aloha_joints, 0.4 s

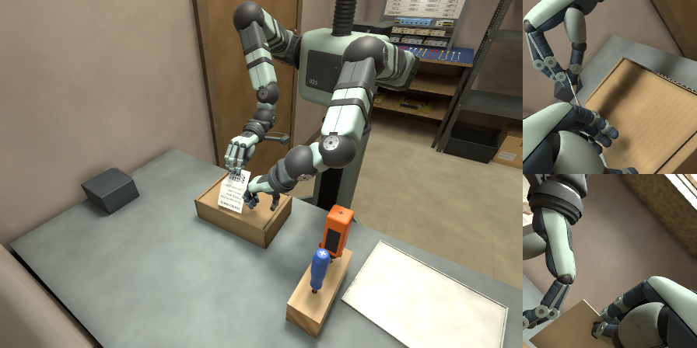R joints 122 -9 37 103 28 60 2, 584 67 980, 63 25 -74, 71 20 67, 0, tips 13 35 104, 17 43 105, 4 44 104, -10 41 101. L joints 113 3 -19 63 -64 -26 -42, 577 157 917, -3 -2 -100, -26 97 -1, 36, tips 13 -15 104, 18 -63 105, 3 -64 105, -11 -64 102. Torso joints 723. Base. Camera 922 507 1391, -55 -57 -61, -71 70 -2
[1.970, 0.058, -0.337, 1.106, -1.124, -0.451, -0.725, 0.45, 0.013, -0.015, 0.104, 0.018, -0.063, 0.105, 0.003, -0.064, 0.105, -0.011, -0.064, 0.102, 2.125, -0.165, 0.653, 1.803, 0.481, 1.042, 0.035, 0.00, 0.013, 0.035, 0.104, 0.017, 0.043, 0.105, 0.004, 0.044, 0.104, -0.010, 0.041, 0.101, 0.723, 0.000, 0.000, 0.000]

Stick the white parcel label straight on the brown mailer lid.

[1.970, 0.057, -0.337, 1.107, -1.124, -0.451, -0.726, 0.45, 0.013, -0.015, 0.105, 0.017, -0.063, 0.105, 0.003, -0.064, 0.105, -0.011, -0.064, 0.102, 2.084, -0.169, 0.649, 1.820, 0.496, 1.095, 0.045, 0.00, 0.015, 0.053, 0.097, 0.016, 0.032, 0.100, 0.004, 0.037, 0.101, -0.010, 0.041, 0.101, 0.723, 0.000, 0.000, 0.000]
